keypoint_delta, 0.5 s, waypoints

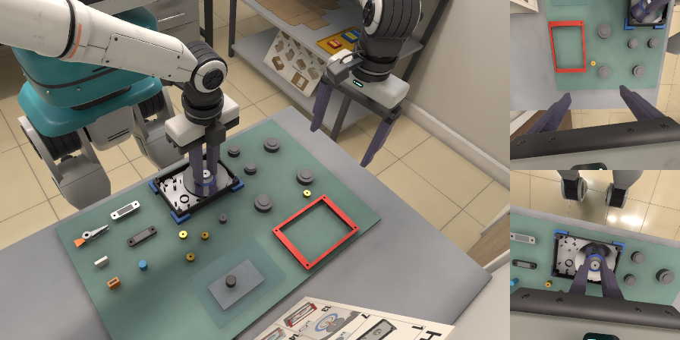R -52 592 460, 0 100 0, 75 0 67, 24. L 211 497 479, 0 100 0, -71 0 70, 112. Base. Camera 634, 7 78 62, 100 -9 0

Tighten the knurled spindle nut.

R501500501543499485455499512 L500500500 B500500500
